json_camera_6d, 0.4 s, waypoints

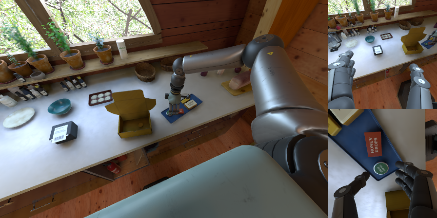R 53 -1 756, -9 65 75, 10 76 -65, 61, tips 0 -40 145, 23 38 146, 0 39 147, -23 39 147. L -507 199 135, -8 -34 94, 100 3 9, 126, tips 0 76 145, 23 -74 147, 0 -74 147, -23 -74 147. Base. Head -21 51. Camera 657, 0 -62 -78
{"right": {"position": [0.053, -0.001, 0.756], "rotation": [0.992, -0.016, 0.128, 0.096, 0.756, -0.648], "gripper": 0.061, "thumb": [0.000, -0.040, 0.145], "index": [0.023, 0.038, 0.146], "middle": [0.000, 0.039, 0.147], "ring": [-0.023, 0.039, 0.147]}, "left": {"position": [-0.507, 0.199, 0.135], "rotation": [0.059, -0.940, -0.337, 0.995, 0.030, 0.091], "gripper": 0.126, "thumb": [0.000, 0.076, 0.145], "index": [0.023, -0.074, 0.147], "middle": [0.000, -0.074, 0.147], "ring": [-0.023, -0.074, 0.147]}, "base": [0.000, 0.000, 0.000], "head": [-0.373, 0.897]}

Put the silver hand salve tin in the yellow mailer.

{"right": {"position": [0.050, 0.025, 0.794], "rotation": [0.992, -0.017, 0.125, 0.094, 0.756, -0.648], "gripper": 0.062, "thumb": [0.000, -0.040, 0.145], "index": [0.023, 0.039, 0.147], "middle": [0.000, 0.039, 0.147], "ring": [-0.023, 0.039, 0.147]}, "left": {"position": [-0.507, 0.199, 0.135], "rotation": [0.058, -0.940, -0.337, 0.996, 0.029, 0.090], "gripper": 0.126, "thumb": [0.000, 0.076, 0.145], "index": [0.023, -0.074, 0.147], "middle": [0.000, -0.074, 0.147], "ring": [-0.023, -0.074, 0.147]}, "base": [0.000, 0.000, 0.000], "head": [-0.373, 0.897]}
